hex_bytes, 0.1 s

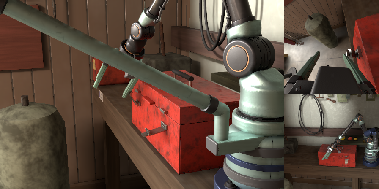R -96 257 1038, -41 77 48, 91 39 15, 80. Camera 1096, 0 26 97, 100 2 0

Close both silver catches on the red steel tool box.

8478507B87EE81D82C000
